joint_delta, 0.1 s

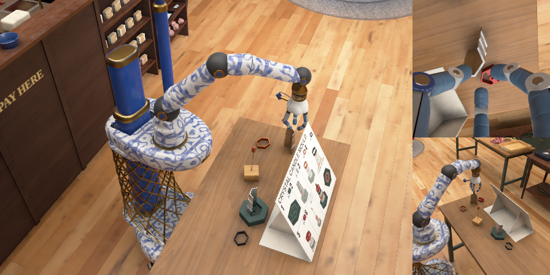R joints -18 37 22 75 -14 71 -17, 518 287 139, 0 0 -100, 54 84 0, 26, tips 0 -21 147, 18 10 147, -18 10 147. Torso joints 511. Base. Camera 1087 -1041 1387, -45 57 -68, 80 60 -3

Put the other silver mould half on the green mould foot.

R500501499502500496503500t500501500i500500500m500501500 B500500500
